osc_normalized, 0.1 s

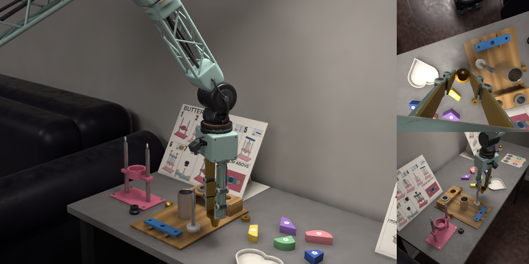R 831 -300 894, 1 0 -100, 43 90 0, 50. Camera -228 -1145 1539, 72 62 -29, 66 -75 1

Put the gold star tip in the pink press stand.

[-0.001, 0.014, 0.140, 0.000, 0.000, 0.000, 0.54]
